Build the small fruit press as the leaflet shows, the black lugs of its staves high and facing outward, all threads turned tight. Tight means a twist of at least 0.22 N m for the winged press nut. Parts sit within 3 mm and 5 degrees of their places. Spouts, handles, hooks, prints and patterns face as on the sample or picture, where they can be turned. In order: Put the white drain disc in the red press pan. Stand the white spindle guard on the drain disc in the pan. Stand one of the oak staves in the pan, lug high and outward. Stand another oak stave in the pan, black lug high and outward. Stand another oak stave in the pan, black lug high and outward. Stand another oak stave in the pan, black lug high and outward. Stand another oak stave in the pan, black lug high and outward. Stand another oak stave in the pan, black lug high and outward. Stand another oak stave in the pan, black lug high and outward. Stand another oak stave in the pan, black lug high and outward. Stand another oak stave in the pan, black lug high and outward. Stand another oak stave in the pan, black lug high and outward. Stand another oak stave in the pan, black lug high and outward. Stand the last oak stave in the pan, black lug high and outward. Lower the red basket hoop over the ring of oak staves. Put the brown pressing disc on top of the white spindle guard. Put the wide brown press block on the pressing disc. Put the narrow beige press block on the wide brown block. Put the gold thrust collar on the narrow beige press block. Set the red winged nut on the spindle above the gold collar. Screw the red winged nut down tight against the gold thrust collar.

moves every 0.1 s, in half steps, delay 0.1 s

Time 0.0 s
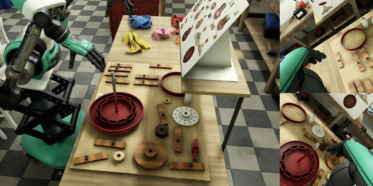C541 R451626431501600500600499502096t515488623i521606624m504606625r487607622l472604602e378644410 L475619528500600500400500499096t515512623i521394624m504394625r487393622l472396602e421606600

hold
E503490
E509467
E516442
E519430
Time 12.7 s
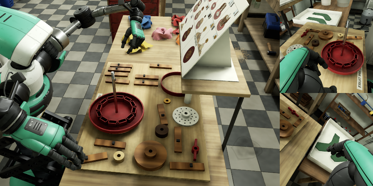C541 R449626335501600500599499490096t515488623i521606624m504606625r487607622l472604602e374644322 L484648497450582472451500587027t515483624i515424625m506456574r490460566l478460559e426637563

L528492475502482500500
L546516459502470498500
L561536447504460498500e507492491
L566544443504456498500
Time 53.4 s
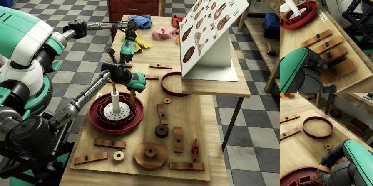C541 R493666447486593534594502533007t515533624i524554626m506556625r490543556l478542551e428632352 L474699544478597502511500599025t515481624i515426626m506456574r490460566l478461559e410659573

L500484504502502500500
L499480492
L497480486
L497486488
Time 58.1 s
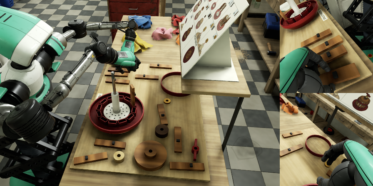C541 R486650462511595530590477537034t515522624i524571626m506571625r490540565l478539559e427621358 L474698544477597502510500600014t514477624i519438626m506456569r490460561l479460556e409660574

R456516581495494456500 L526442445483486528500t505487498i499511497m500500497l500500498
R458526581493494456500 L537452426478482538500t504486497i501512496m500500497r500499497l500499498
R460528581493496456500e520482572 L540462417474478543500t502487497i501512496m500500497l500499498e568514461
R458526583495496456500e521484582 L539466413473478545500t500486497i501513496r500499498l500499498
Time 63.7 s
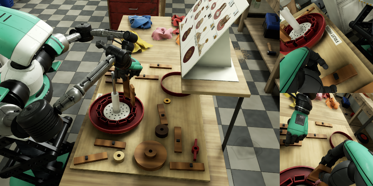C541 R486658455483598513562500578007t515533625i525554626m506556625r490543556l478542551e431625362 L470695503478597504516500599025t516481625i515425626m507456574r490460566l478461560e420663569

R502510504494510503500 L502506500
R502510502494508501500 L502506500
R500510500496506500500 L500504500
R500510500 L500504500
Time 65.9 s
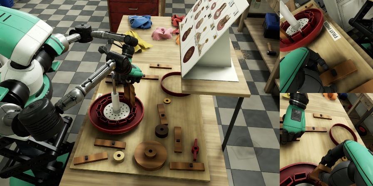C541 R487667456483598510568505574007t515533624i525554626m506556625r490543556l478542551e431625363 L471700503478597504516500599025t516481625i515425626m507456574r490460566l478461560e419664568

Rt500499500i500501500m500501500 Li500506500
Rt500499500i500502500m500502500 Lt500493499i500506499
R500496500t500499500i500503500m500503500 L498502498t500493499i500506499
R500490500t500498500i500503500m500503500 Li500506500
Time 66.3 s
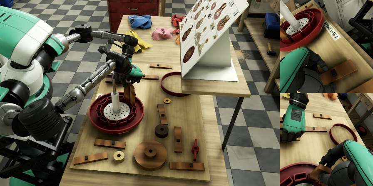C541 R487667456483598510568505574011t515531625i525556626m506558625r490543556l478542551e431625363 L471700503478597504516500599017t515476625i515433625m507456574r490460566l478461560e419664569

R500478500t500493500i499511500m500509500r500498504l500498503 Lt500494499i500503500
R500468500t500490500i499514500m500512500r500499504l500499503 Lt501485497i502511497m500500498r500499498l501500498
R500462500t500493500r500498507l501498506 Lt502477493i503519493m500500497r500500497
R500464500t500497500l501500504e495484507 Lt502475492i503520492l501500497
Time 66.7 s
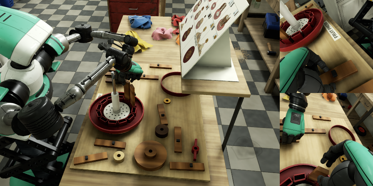C541 R487662456483598510568505574030t515523625i524568626m506568625r490542559l478541553e431624363 L470700503478597504516500599015t515476625i515436625m507456573r490460565l479461559e419664569

R498466502504502498500r500500504l500500503e490484499 Lt502474492i503521493m500500497r500500497
R496466504507506493500r500500502l500500502 Lm500500497r500500497l501500497e498494502
R493466509511510491500r500500502 L500488498m500500497r500500497
R493464511515514488500 L500466498i504522492m500500497r500500497l500500498
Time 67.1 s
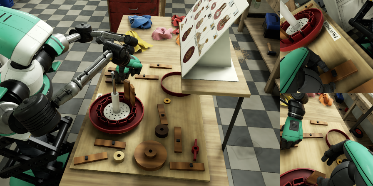C541 R486655457486598513570500572034t515522625i524571626m506571625r490541564l478540558e430621363 L470700503478597504516500599014t515474624i515435625m507456569r490460562l479461555e419664569

R491464511517514488500l501500501 L507444491497496508500t502479494i504519493m500500497r500500497l500500498
R491464511515514486500r500499501 L520432478494490523500t501486497i502513496m500500497l500500498
R491466513515514486500l500499501 L533432466494484537500t501489497i501510497m500500497r500499498l500499498
R491466513517514488500l500499501 L540440460493480547500m500500497r500499498
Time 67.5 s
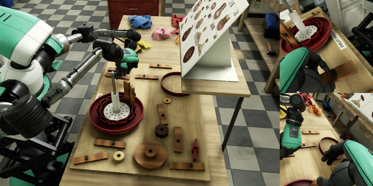C541 R485647459497597525576486564034t515522625i524572626m506571625r490540566l479540559e425618360 L473689500468595500511504599014t515474625i516435625m507456565r490460559l479460553e423663566

R491466513517514488500e475476491 L540446456491480551500t501487497i501512497m500499498l500499499
R491464513515514486500 L540446456491480551500t502485497i502514496r500499499l500499499
R489464513515514486500 L540446456491478549500t502482496i503517495
R489466513515514488500 L540448456493478549500t501485497i502515496r499498499l500499499e543494451
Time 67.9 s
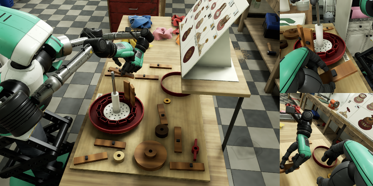C541 R484640463509593535580472553034t515522625i524572626m506571625r490540566l479539560e420614358 L480676491437577488494511599014t515474624i515434626m507455563r490459557l478459551e437664555

R493470513515514488500 L538448456491478551500t501483496i502517495e537494454
R495474511513512489500 L538448456491478551500t502481494i503519493e532498456
R495480511511510491500e492490501 L536450458491480549500t502478493i503521492e524500461
R497494512507508493500e504502502 L532454460493480547500t503476492i504523491r500499500e521506466
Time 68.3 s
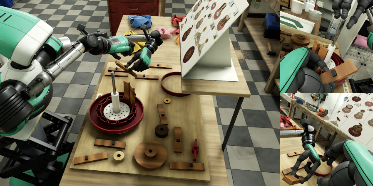C541 R483634465520588543581461543034t515522625i524572626m506571625r490540566l479539560e416609357 L487664481417548472474511596014t515474625i515435625m507455563r490458556l478458551e445663545

R501504512e508504503 L529458465492482541500i504522492e513514472
R503510510502502498500 L521468472493486531500t502483495i503516495e508520479
R501510508 L512482483496492521500t501486496i502514496e505516485
L505490491t501489497i501511497r500500499e501508494
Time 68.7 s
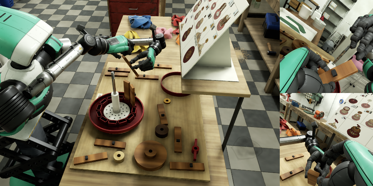C541 R483635468523586545582457539034t515522625i524572626m506571625r490540566l479539560e417609358 L492656474411523461462507592014t515474624i516435625m507455563r490457556l478458551e448666538

L500496498500498502500e500502500
hold
hold
hold
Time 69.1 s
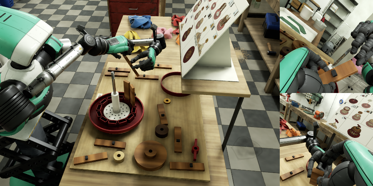C541 R483635468523586545582457539034t515522625i524572626m506571625r490540566l479539560e417609358 L493655473411521460460506592015t515475624i516435625m507455563r490457555l478458551e449667538

hold
L498500500
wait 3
R498512504500500498500t500506500i500493500m500495500
R499524508500500496500
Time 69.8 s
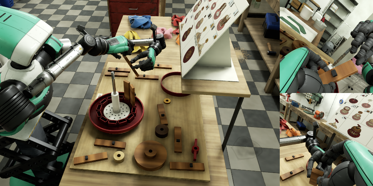C541 R483635468524586545582457539034t515522625i524571626m506571625r490540566l479539560e417609358 L493655473411521460460506592015t515475624i516435625m507455563r490457555l478458551e449667538

R501532512t500506500i500492500m500495500
R503528512500502498500t500506500i500492500m500495500
R503522512t500505500i500492500m500495500
R503516510t500505500i500492499m500495500
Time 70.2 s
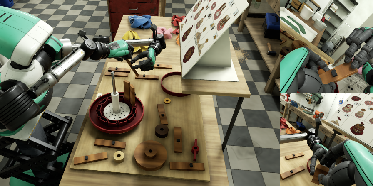C541 R484641470526586545581456538018t515530625i524561626m506564626r490540566l479539560e419610359 L493655473411521460460506592015t515475624i516435625m507455563r490457555l478458551e449667538

Rt500505500i500492499m500495500
Rt500503500i500496500m500495500
Rt500501499i499499499m500495499
R500500500i499499499m500494500 Lt503488497i501510497
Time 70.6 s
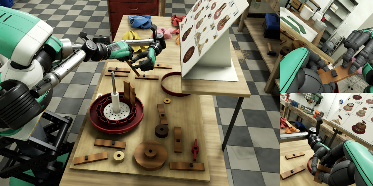C541 R484643471526586545581456538010t515532625i525556627m506558626r490540566l479539560e420610361 L493655473411521460460506592015t515475624i516435625m507455563r490457555l478458551e449667538

Rm500495500
Rt501509498i499495499m500499499
Rt501516496i499492498m500497497r500500497l501500498
Rt502521494i498490497m500495496
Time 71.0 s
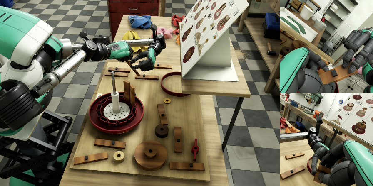C541 R484643471526586545581456538009t515532625i524555626m506556626r490540566l479539560e420610361 L493655473411521460460506592015t515474624i515434625m507455563r490457555l478458551e449667538

Rt502518494m500493496r500500497l501500497 Lt502491498i501508498
Rr500500497l501500497 Lt501497500i500503500
Rr500500497 L500496500t500501500i500499500
Rr500500497l500500498 Lt500501500i500499500
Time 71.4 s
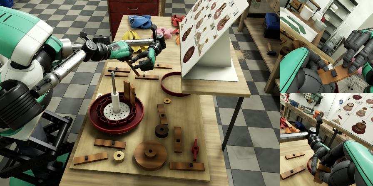C541 R484643471526586545581456538007t515534624i525555626m507556625r490540562l479539556e420610361 L493655473411521460460506592016t515475624i515434626m507455563r490457555l478458551e449667538

Rr500500497l500500498 L502496502t500502500i500498500e503506494
L519494510t500502500i500498500e511498475
R502496498500500502500m499492496r500501497l500501498 L532492521502500496500t500505500i500494500m500501502r500501501l500501501e520482462
R514488484501504510500 L522502536504502481500t500504500m500501505r500501502e512474483
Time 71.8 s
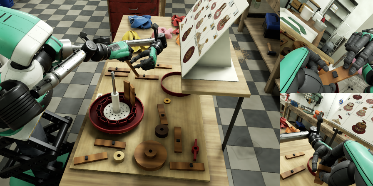C541 R484643471526586545581456538007t515534624i525555626m507557625r490539559l479539554e420611361 L495654475411522460460506591019t515477624i515431625m507455563r490457555l478458551e450667536

R529480467502510520500 L497520547509506467500m500502507r500501505l500501504
R545466449503518532500t502516495r499501499l500501499 L469536553513506454500m499501507r500501504l501503505
R556456438504522542500 L451544555515508448500i500499500m499500506r500501507l501501506
R561458429502524542500e513508507 L446550562515510446500e446506584
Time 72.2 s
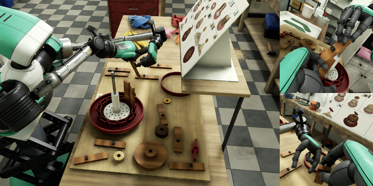C541 R491638463515588545591470530007t515534624i524555626m507557625r490541557l478541552e420611360 L494660484418546465465509593024t515481624i515426625m506457571r490459560l478461555e449664538

R563468425500524536500r500502499l500501499e512502515 L451548567515514448500r500501505l500499503e444498576
R560486423490524519500 L458546575515516450500m500500501r500500502l500500502e445494568
R558508422480524500500 L462546582513518452500m500500501e444496560
R546528425472526487500 L465544586512520457500e443496554
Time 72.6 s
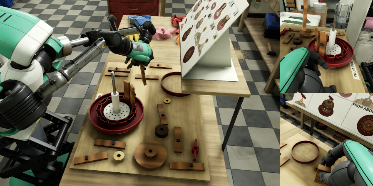C541 R504633448503591540599490514007t515534624i524555626m507557625r490542556l478542551e422612362 L485672499439576478478510597025t515481624i515425626m506457573r490460566l478461559e437665554

R527546433474526485500 L461542587512524459500e439494551
R483560455490526497500 L457544585512526461500e435492549
R444560480507524513500 L456544583510526465500e429486548
R423560498516520520500 L456544577509526469500
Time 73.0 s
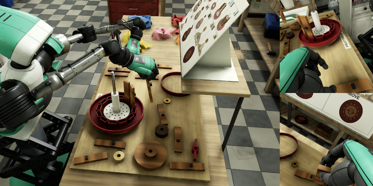C541 R506644436514595528599487497007t515534624i524555626m507557625r490543556l478542551e418610360 L478682518462592494497505600025t515481624i515425626m506457574r490460566l478461559e424663566

R428556505518516522500 L461544568507524473500
R452552505514510515500t503517495 L475544545506516481500
R478546502 L488542521503508492500
R494528501500500504500 L497528506
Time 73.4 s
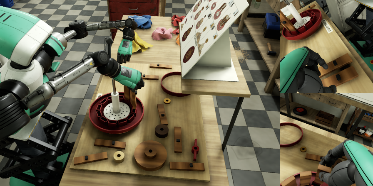C541 R493655436506593537599499486007t515534625i524555626m507557625r490543556l478542551e414612353 L471691530478597503512500599025t515481624i515425626m506457574r490460566l478461559e411660573

R500510500
hold
hold
hold
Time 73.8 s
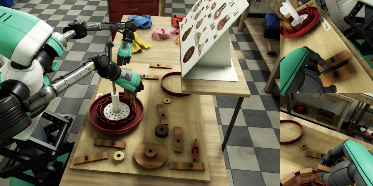C541 R493657436505593537599501486007t515534625i524555626m507557625r490543556l478542551e415613352 L471694531478597503512500599025t515481624i515425626m506457574r490460566l478461559e410660573

hold
L502498498
hold
hold
Rt504517495
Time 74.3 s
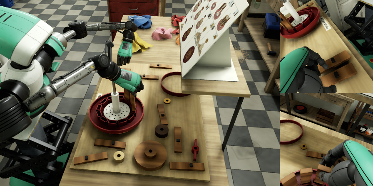C541 R493657436504593537599501487007t515534625i524555626m507557625r490543556l478542551e415613352 L471694530477597503512499599025t515481624i515425626m506457574r490460566l478461559e410660573

hold
L500500500
R500502500502502500500
R504506498504508504500
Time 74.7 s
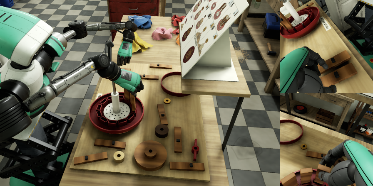C541 R493657436505593537599501486007t515534625i525555626m507557625r490543556l478542551e415613352 L471694530478597503512500599025t515481624i515425626m506457574r490460566l478461559e410660573

R504510498507510505500
R504510498
R502510500502504502500
R500510500e498496502
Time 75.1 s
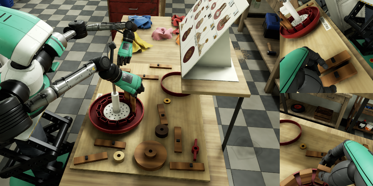C541 R494659436504591540598504482007t515534625i525555626m507557625r490543556l478542551e415613352 L471694530478597503512500599025t515481624i515425626m506457574r490460566l478461559e410660573

R498512500
R498514500
R500498500
hold
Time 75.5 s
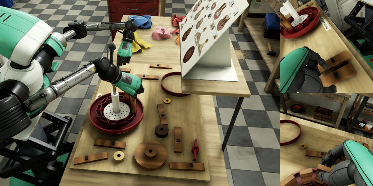C541 R494660436505591541598503481007t516534625i525555626m507556625r490543556l478542551e415613353 L471694530478597503512499599025t515481624i515425626m506457574r490460566l478461559e410660573

hold
hold
hold
hold
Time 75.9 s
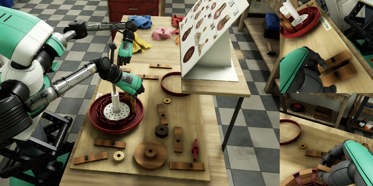C541 R494660436504591540598504481007t516534625i524555626m507556625r490543556l478542551e415613353 L471694530477597503512500599025t515481624i515425626m506457574r490460566l478461559e410660573

R500494500
R500490500
hold
hold
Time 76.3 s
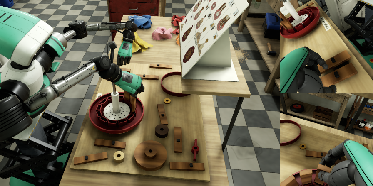C541 R494659436504591540598504481007t516534625i524555626m507556625r490543556l478542551e415613353 L472694530478597503512500599025t515481624i515425626m506457574r490460566l478461559e410660573

hold
R500500498
R500502498502496500500
R500506496502492500500
R500510498
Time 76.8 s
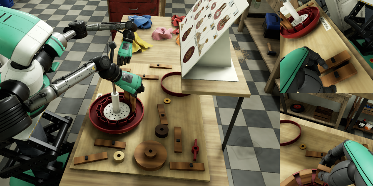C541 R494659436504591541598504482007t516534625i524555626m507556625r490543556l478542551e415613352 L471694531478597503512500599025t515481624i515425626m506457574r490460566l478461559e410660573

R500510498
R498510500
R498510500t502517494m499493497
R498510500
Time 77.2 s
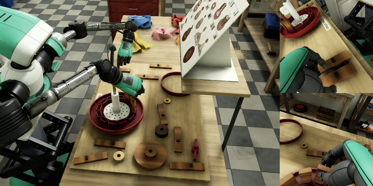C541 R494661436503591541599504484007t516534625i524555626m507556625r490543556l478542551e415614351 L471694530478597503512500599025t515481624i515425626m506457574r490460566l478461559e410660573

R500510500
R500508500
R500508500
R498508500
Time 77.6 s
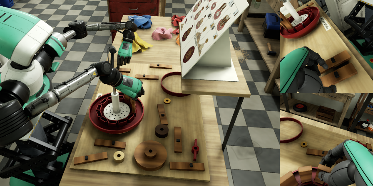C541 R494663436503591541599504484007t515534625i524555626m506556625r490543556l478542551e416615351 L471694530478597503512499599025t515481624i515425626m506457574r490460566l478461559e410660573

R498510500
R500510500
R500510500
hold
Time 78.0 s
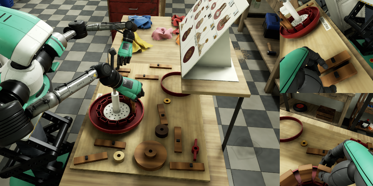C541 R494666436503591541599504484007t515534625i524555626m506556625r490543556l478542551e416616351 L471694530478597503512500599025t515481624i515425626m506457574r490460566l478461559e410660573

hold
hold
L500502500
L500506500
L498510502
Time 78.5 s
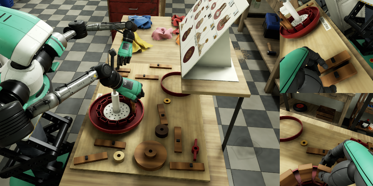C541 R494666436503591541599504484007t515534625i524555626m506556625r490543556l478542551e416616351 L471694530478597503512500599025t515481624i515425626m506457574r490460566l478461559e410660573

L498512502500502500500
L498512502
L500512500
L500510500
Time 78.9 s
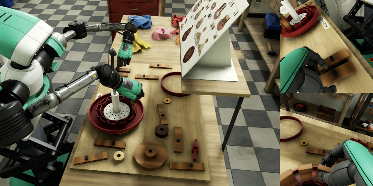C541 R494666436503591541599504484007t515534625i524555626m506556625r490543556l478542551e416616351 L471696531478597503513500599025t515481624i515425626m506457574r490460566l478461559e410661573

L500510500
L500512500
L500512500
L500508500
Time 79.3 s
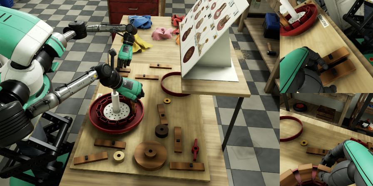C541 R494666436503591541599504484007t515534625i524555626m506556625r490543556l478542551e416616351 L471699531478597503513500599025t515481624i515425626m506457574r490460566l478461559e410661573

L498504500
hold
hold
hold
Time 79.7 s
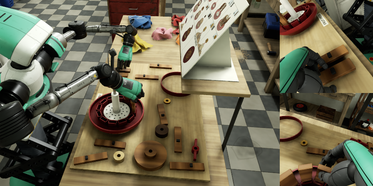C541 R494666436503591541599504484007t515534625i524555626m506556625r490543556l478542551e416616351 L471700531478597503513500599025t515481624i515425625m506457574r490460566l478461559e409661573

L500500504
L503500510
L504500516
L502498518
L501492512
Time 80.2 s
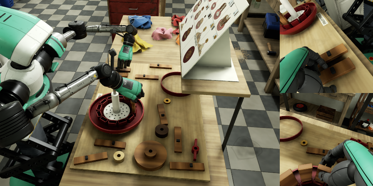C541 R494666436503591541599504484007t515534625i524555626m506556625r490543556l478542551e416616351 L472700533478597503513500599025t515481624i515425626m506457574r490460566l478461559e409661573

L500484504
L499474494
L499472488
Rt501516494m499493497 L499480490
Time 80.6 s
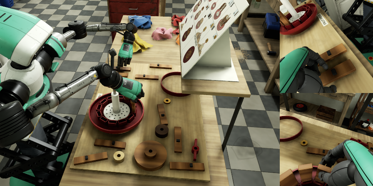C541 R494666436503591541599504484007t515534625i524555626m506556625r490543556l478542551e416616351 L472697534478597503513500599025t515481624i515425626m506457574r490460566l478461559e409661573

hold
hold
hold
L500502500
L500506500500502500500
